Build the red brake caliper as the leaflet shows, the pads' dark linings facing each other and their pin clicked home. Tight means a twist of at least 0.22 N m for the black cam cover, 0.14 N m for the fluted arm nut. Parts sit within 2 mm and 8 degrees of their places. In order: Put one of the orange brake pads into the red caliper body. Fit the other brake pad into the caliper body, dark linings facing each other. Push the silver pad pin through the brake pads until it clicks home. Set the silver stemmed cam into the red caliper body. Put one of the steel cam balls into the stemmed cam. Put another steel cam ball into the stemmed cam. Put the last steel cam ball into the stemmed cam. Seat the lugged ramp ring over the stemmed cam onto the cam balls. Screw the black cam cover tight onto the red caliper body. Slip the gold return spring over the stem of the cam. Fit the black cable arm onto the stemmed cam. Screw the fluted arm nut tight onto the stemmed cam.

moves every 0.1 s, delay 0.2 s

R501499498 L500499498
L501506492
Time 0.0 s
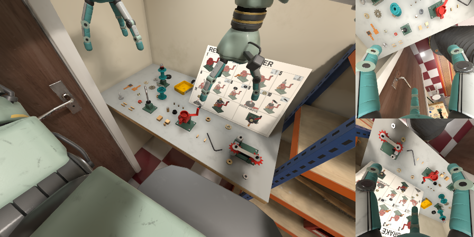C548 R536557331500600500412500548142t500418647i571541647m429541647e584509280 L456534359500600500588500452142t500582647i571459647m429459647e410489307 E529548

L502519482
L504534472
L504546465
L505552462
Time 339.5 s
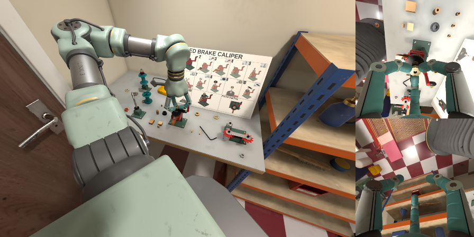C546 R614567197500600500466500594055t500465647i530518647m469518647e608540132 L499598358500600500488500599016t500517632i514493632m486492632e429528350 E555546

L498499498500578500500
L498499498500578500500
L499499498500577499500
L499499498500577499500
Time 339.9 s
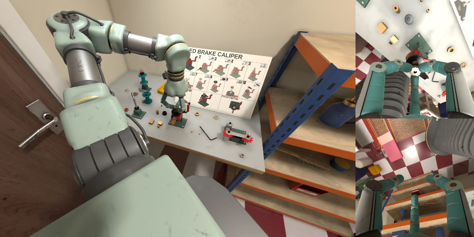C546 R614567197500600500466500594055t500465647i530518647m469518647e608540132 L499598358500600500558500581016t500517632i514493632m486492632e430524349 E555546

L499499498500578500500e506491500
L499498498500578500500
L499499498500578500500
L499499498500578500500
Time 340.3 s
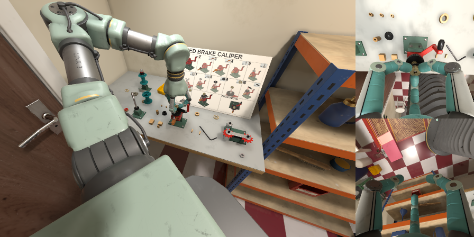C546 R614567197500600500466500594055t500465647i530518647m469518647e608540132 L499598358500600500599500512016t500517632i514493632m486492632e431520348 E555546

L499499498500578500500i491505494m508506495
L499499498501578500500
L499499498500578500500
L499499498500578500500e507497502
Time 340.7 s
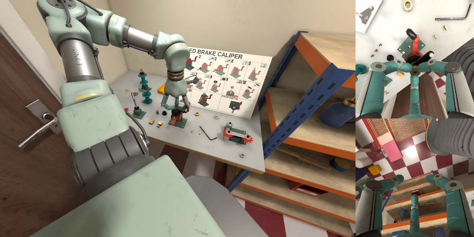C546 R614567197500600500466500594055t500465647i530518647m469518647e608540132 L499598359500600500568500427016t500517632i514493632m486492632e432516347 E555546

L499499498500578500500
L499499498500578500500
L499499498500578500500
L499499497500574500500
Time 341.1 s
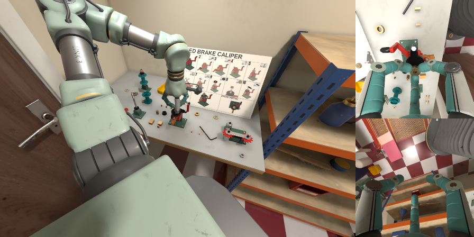C546 R614567197500600500466500594055t500465647i530518647m469518647e608540132 L499598359500600500491500400016t500517632i514493632m486492632e433514346 E555546

L499499498500555500500
hold
L499499498
hold
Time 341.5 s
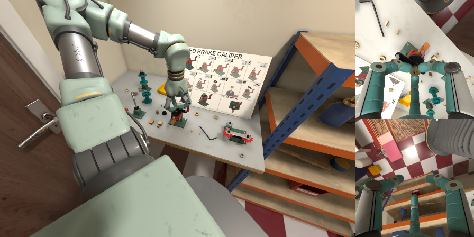C546 R614567197500600500466500594055t500465647i530518647m469518647e608539132 L499598359500600500427500432016t500517632i514493632m486492632e434512346 E555546

hold
hold
Lt500497498i495503497m504503497
Lt500499500i499500500m501500500
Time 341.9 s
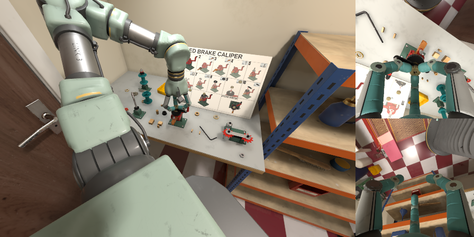C546 R614567197500600500466500594055t500465647i530518647m469518647e608539132 L499598359500600500423500437017t500517633i514492632m485492633e434512346 E555546

Lt500502500i501499500m499499500
Lt500503500i502499500m498499500
Lt500504500i503499500m497499500
Lt500503500m497499500
Li502499500
Li502499500
Li502499500m499499500
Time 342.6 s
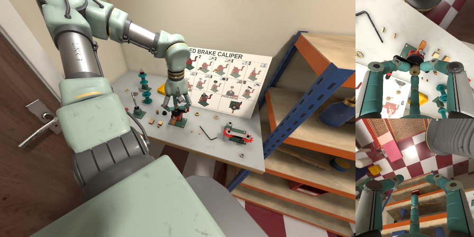C546 R614567197500600500466500594055t500465647i530518647m469518647e608539132 L499598359500600500423500437026t500521633i517490632m482490633e434512346 E555546

Li501499500
L499499498500488500500
L499498498500466500500
L499497498500444500500
L499498498501430500500e500509506
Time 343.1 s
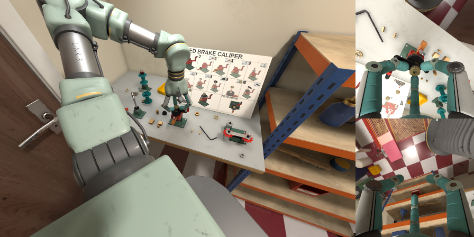C546 R614567197500600500466500594055t500465647i530518647m469518647e608539132 L499598359500600500430499429027t500522633i519489633m481489633e434512346 E555546

L499498498501424500500
L499499498500423500500
L498499499500422500500
L499499498500422499500
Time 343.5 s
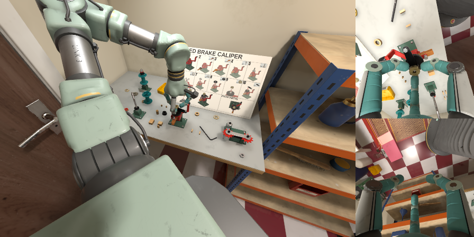C546 R614567197500600500466500594055t500465647i530518647m469518647e608540132 L499597358500600500499500400028t500522633i519489633m481489633e433514346 E555546

L499499498501422500500
L499499498501422500500
L499499498500422500500e500512506
L499499498500422500500
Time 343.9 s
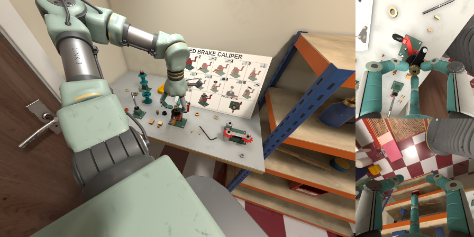C546 R614567197500600500466500594055t500465647i530518647m469518647e608540132 L499597359500600500574500432028t500522633i519489633m481489633e432516347 E555546

L499499498500422500500
L498499498500422500500
L498500498500422500500e501516507
L499499497500423500500
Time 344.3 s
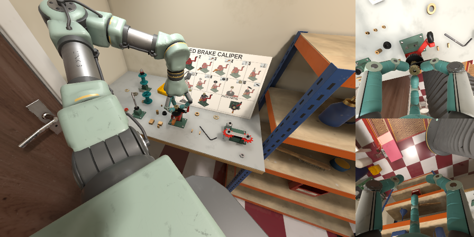C546 R614567197500600500466500594055t500465647i530518647m469518647e608540132 L499597359500600500600500510028t500522633i519489633m481489633e431519348 E555546

L499499498500423500500
L499499498500422500500
L499499498500422500500
L499499498500422500500
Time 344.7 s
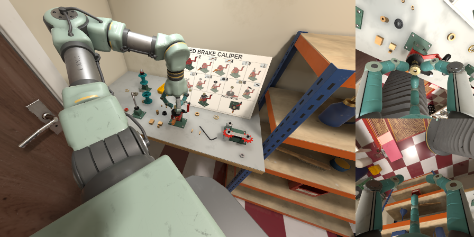C546 R614567197500600500466500594055t500465647i530518647m469518647e608540132 L499598358500600500560500580028t500522633i519489633m481489633e430524349 E555546

L499499498500422500500e501516506
L499499498500422500500
L499499498500422500500
L498499498500422501500
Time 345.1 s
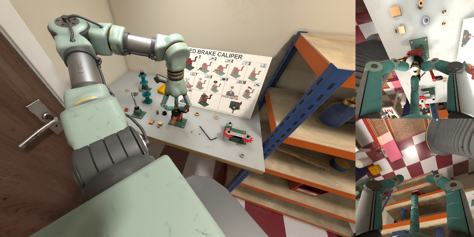C546 R614567197500600500466500594055t500465647i530518647m469518647e608540132 L499597358500600500491500600028t500522633i519489633m481489633e429527350 E555546

L498500498500422501500
L498500498500422500500e503515505
L499500498500422500500
L499500498500422500500
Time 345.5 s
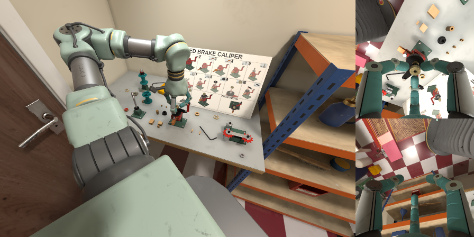C546 R614567197500600500466500594055t500465647i530518647m469518647e608540132 L499597358500600500414500551028t500522633i519489633m481489633e429533351 E555546

L498500498500435500500
L498500498500457500500
hold
hold
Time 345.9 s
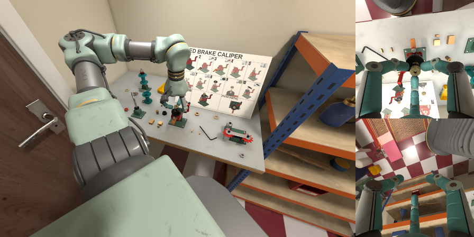C546 R614567197500600500466500594055t500465647i530518647m469518647e608540132 L499598358500600500401500485028t500522633i519489633m481489633e429536352 E555546

hold
hold
Lt500495500i496502500m504502500
Lm505503500
Lt500495500i496502500
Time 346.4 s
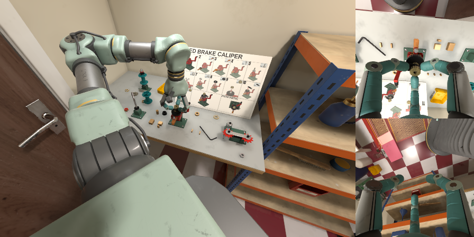C546 R614567197500600500466500594055t500465647i530518647m469518647e608540132 L499598358500600500403500474027t500522633i519489633m481489633e429537352 E555546

Lt500501500i496502500
Li496503500m500500499
Lt500499499i499501499m502501498
Lt500496497i496502496m506504496
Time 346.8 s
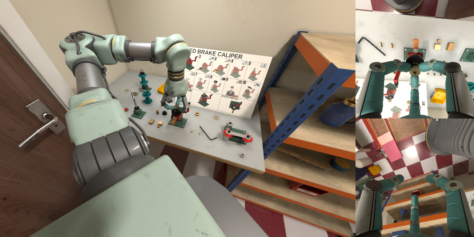C546 R614567197500600500466500594055t500465647i530518647m469518647e608540132 L499598358500600500403500474019t500519633i514492633m484491633e429537352 E555546

Lt500495498i495503496m507504496
L498499499500504500500t500495498i494503496m508504496
L498499498500523500500e502497501
L498499498500546500500m507504496
L498499498500565500500i494504496
L498499498500574500500t500496497
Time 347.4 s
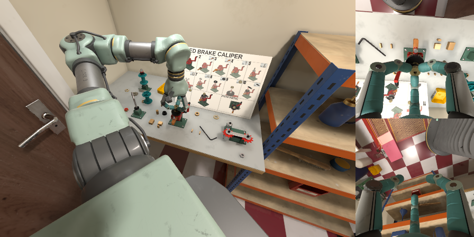C546 R614567197500600500466500594055t500465647i530518647m469518647e608540132 L499598358500600500402500479017t500517632i514492632m486492632e429537352 E555546

L498499498500577500500m508504495
L499499498500577499500t500495496i493504495m509504494e504487499
L499499498500578499500t500494497i492505495m510505494
L499499498500578499500i491505494
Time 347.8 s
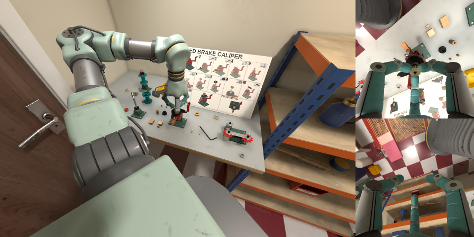C546 R614567197500600500466500594055t500465647i530518647m469518647e608540132 L499598358500600500419500558017t500517632i513492632m486492632e429532351 E555546

L498498498501578500500
L498499498501578500500t500493496
L499499498501578500500
L499499498500578500500
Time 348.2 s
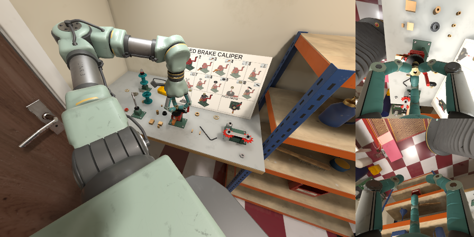C546 R614567197500600500466500594055t500465647i530518647m469518647e608540132 L499598358500600500488500599016t500517632i513493632m486492632e429528350 E555546

L499499498500578500500e506489499
L499499498500578500500
L499499498500578500500
L499499498500578500500
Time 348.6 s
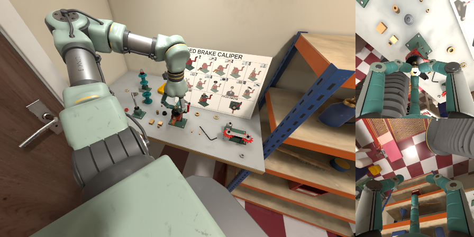C546 R614567197500600500466500594055t500465647i530518647m469518647e608540132 L499598358500600500566500575016t500517632i513493632m486492632e430523349 E555546

L499499498500578500500
L499499498500578500500
L499499498500578500500
L499499498500577500500
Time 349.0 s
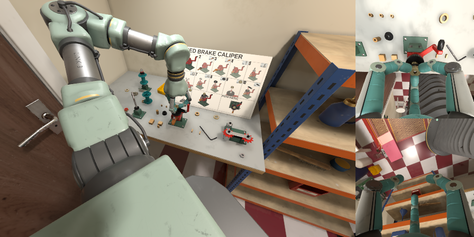C546 R614567197500600500466500594055t500465647i530518647m469518647e608540132 L499598358500600500599500511016t500517632i513493632m486492632e431519348 E555546

L499499497501578500500
L499499498500578500500e506496502
L499499498500578500500
L499499498500578500500i492505495m510505493
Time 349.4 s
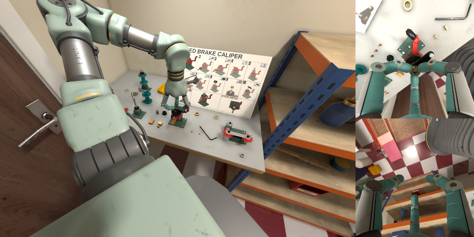C546 R614567197500600500466500594055t500465647i530518647m469518647e608539132 L499598359500600500568500427016t500516632i513492632m486492632e432515347 E555546

L499499498500578500500
L499499498500578500500
L499499498500578500500
L499499498500574500500
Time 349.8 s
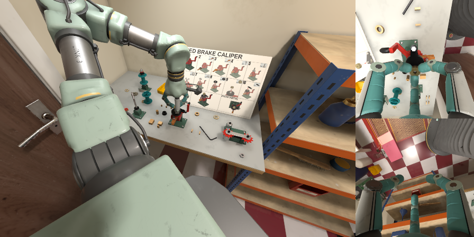C546 R614567197500600500466500594055t500465647i530518647m469518647e608540132 L499598359500600500491500400016t500516632i514492632m487491632e433513346 E555546

L499499498500555500500
hold
Lt500495497i493504496m508504495
Lt500496498i494503497m507503496
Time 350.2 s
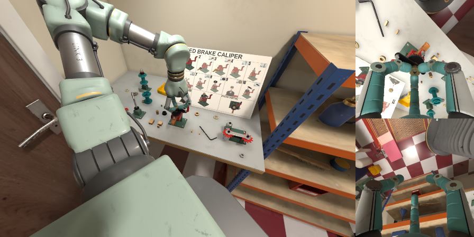C546 R614567197500600500466500594055t500465647i530518647m469518647e608540132 L499598359500600500426500432016t500516632i514493632m487491632e434512346 E555546

hold
hold
Lt500498499i497502498m504502498
Lt500500499i500501500m500501500
Lt500501500i501499500m499499500
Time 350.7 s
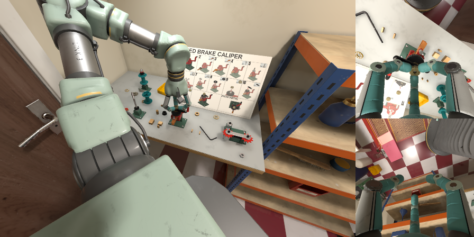C546 R614567197500600500466500594055t500465647i530518647m469518647e608540132 L499598359500600500422500437017t500517632i514492633m486491632e434511346 E555546

Lt500503500i502499500m498499500
Lt500504500i503498500m497498500
hold
Li503498500m498499500
Lm498500500
L499499498500488499500i501499500
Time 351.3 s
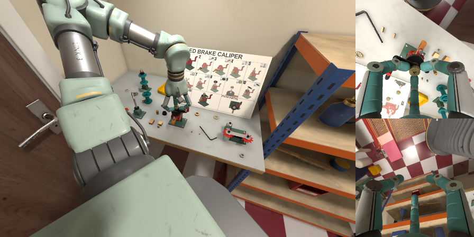C546 R614567197500600500466500594055t500465647i530518647m469518647e608540132 L499598359500600500422500437025t500521632i518490633m483489633e434511346 E555546

L499498498500466499500
L499498498500444500500e501508505
L499498498500430500500
L499498498500424500500
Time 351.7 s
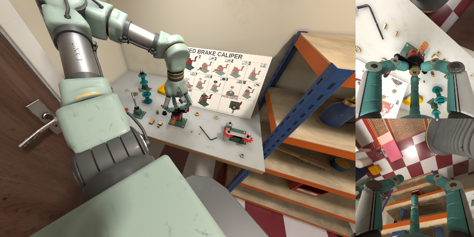C546 R614567197500600500466500594055t500465647i530518647m469518647e608540132 L499598359500600500435500424028t500522632i519489633m481489633e434512346 E555546

L499499498500423500500
L499499498500422500500
L499499498500422500500e501511507
L499499498500422500500
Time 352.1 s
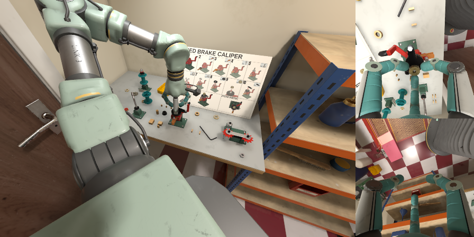C546 R614567197500600500466500594055t500465647i530518647m469518647e608539132 L499598359500600500509500400028t500522632i519489633m481489633e433513346 E555546

L499499498500422500500
L499499498500422500500
L499499498500422500500
L499499498500422500500e501513506
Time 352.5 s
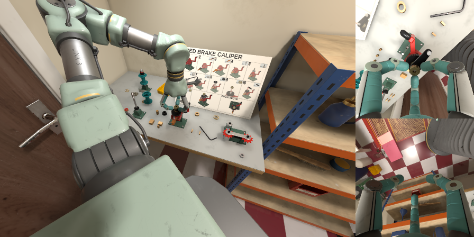C546 R614567197500600500466500594055t500465647i530518647m469518647e608540132 L499598359500600500586500449028t500522632i519489633m481489633e432517347 E555546

L499499498500422500500
L499499498500422500500
L499499498500422500500
L499499498500422500500e501515507
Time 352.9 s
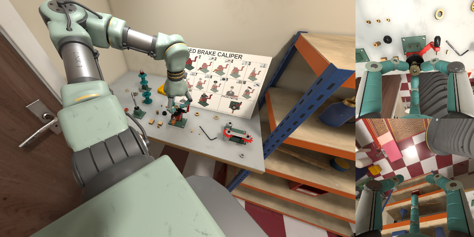C546 R614567197500600500466500594055t500465647i530518647m469518647e608540132 L499598359501600500595500530028t500522632i519489633m481489633e430520348 E555546

L499499498500422501500
L499499497500422500500
L498500498500423500500
L499499498500423500500
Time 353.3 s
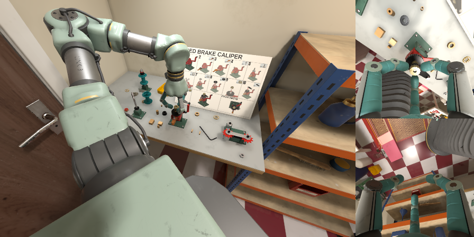C546 R614567197500600500466500594055t500465647i530518647m469518647e608540132 L499598358500600500542500591028t500522632i519489633m481489633e430525349 E555546

L499499498500422500500
L499499498500422500500e502517506
L499499498500422500500
L498499498500422500500
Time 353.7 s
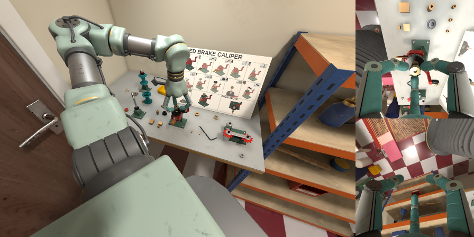C546 R614567197500600500466500594055t500465647i530518647m469518647e608540132 L499598358500600500460500592028t500522632i519489633m481489633e429529350 E555546

L498499498500422500500
L498500498500422500500
L498501498500422500500
L498501499500435500500
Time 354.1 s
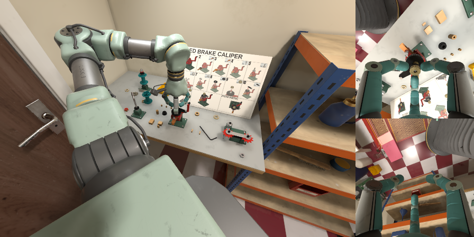C546 R614567197500600500466500594055t500465647i530518647m469518647e608540132 L499598358500600500405500532028t500522632i519489633m481489633e429534352 E555546

L498500499500457500500
hold
L498499498
hold
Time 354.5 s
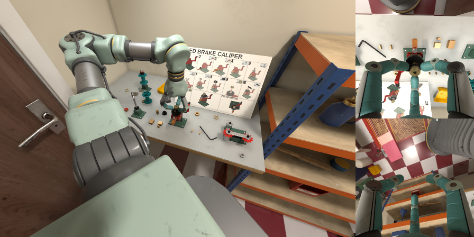C546 R614567197500600500466500594055t500465647i530518647m469518647e608540132 L499598358500600500403500477028t500522632i519489633m481489633e429537352 E555546

hold
Lt500496501i496502500m504502500
Lt500495501m505503500
Lt500495500i495503500
Lt500496500i495503500m505503500
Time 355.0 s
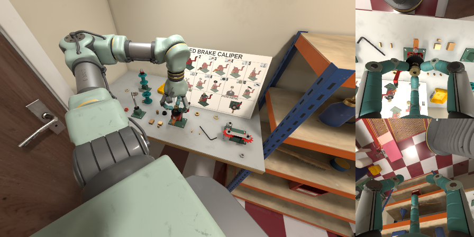C546 R614567197500600500466500594055t500465647i530518647m469518647e608540132 L499598358500600500403500474024t500520633i517490633m483490633e428537352 E555546

Lt500501500i498501500m500500499
Lt500498498i496502497m504503497
Lt500495496i493504494m508505494
hold
L498499498500503500500
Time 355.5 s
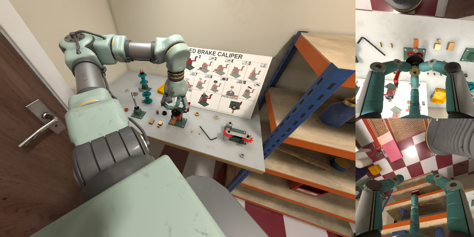C546 R614567197500600500466500594055t500465647i530518647m469518647e608540132 L499598358500600500403500474019t500518633i514492633m485491633e428537352 E555546

L498498498500523500500i494503496
L498498497500546500500e502492500
L498498497500565500500
L498498497500574500500
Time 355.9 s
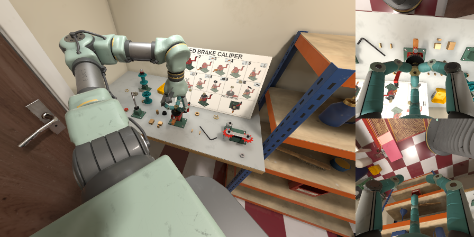C546 R614567197500600500466500594055t500465647i530518647m469518647e608540132 L499598358500600500401500485017t500517632i514492632m485492632e429536352 E555546

L498498498500576500500i494504496
L498498498500577500500t500495497i493505495m509504494
L498498498500578500500t500494497m510504494e504484498
L499498498500578500500t500494496i492506494m511504493
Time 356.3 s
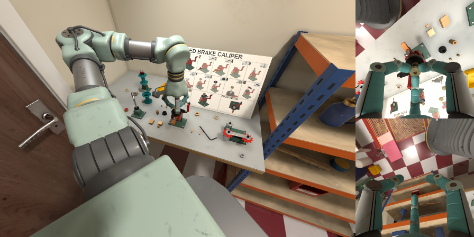C546 R614567197500600500466500594055t500465647i530518647m469518647e608540131 L499598358500600500413500549017t500517632i513492632m485493632e429533351 E555546

L499498498500578500500
L499498498500578500500
L498498498500578500500
L498498498500578499500e506490499
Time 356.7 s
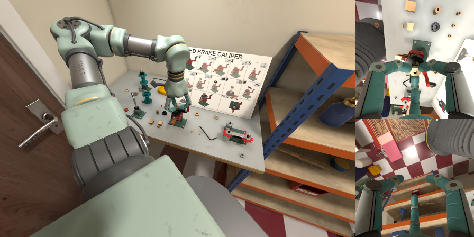C546 R614567197500600500466500594055t500465647i530518647m469518647e608540131 L499598358500600500478500598016t500517632i514492632m486493632e429528350 E555546

L498498498500578499500
L499498498500578499500
L499498498501578500500
L499498498501578500500
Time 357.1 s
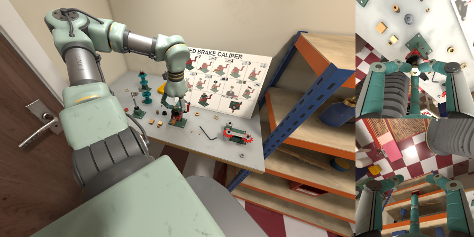C546 R614567197500600500466500594055t500465647i530518647m469518647e608540132 L499598358500600499566500575016t500517632i514492632m486492632e430523349 E555546

L499498498501578500500
L499498498500578500500
L499498498500578500500e506494501
L499498498500578500500
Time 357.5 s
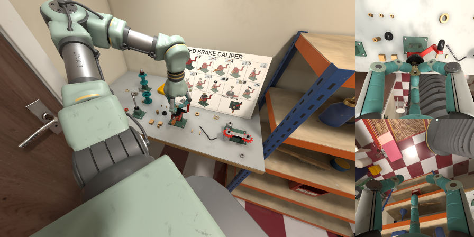C546 R614567197500600500466500594055t500465647i530518647m469518647e608540131 L499598358500600500599500512016t500517632i514492632m486492632e431519348 E555546

L499498498500578500500
L499498498500578500500m509505494
L499497498500578500500
L499498498500578500500
